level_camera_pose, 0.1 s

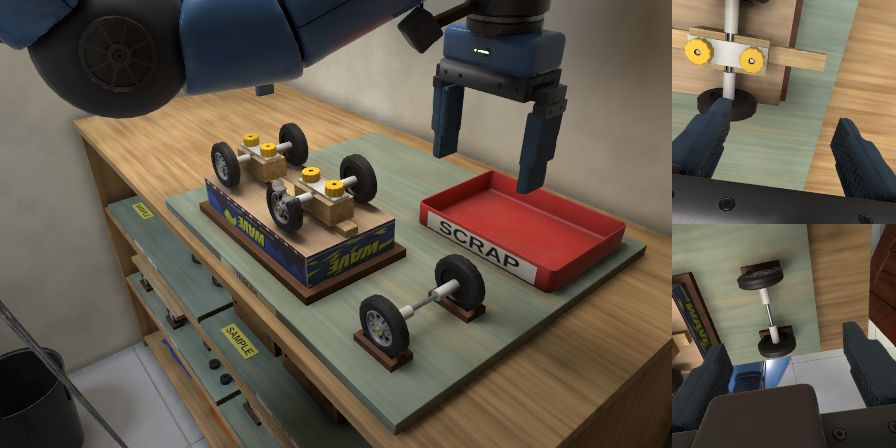R 141 212 465, 0 100 0, 60 0 -80, 94. L -145 227 829, -1 100 0, -58 -1 81, 83. Base. Camera 1248, -2 52 86, 100 3 0
R535553366500600500560500420094 L464557457499600500442499581083 B500500500

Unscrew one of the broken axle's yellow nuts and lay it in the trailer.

R537555360500600500560500420094 L470558447500600500441500581080
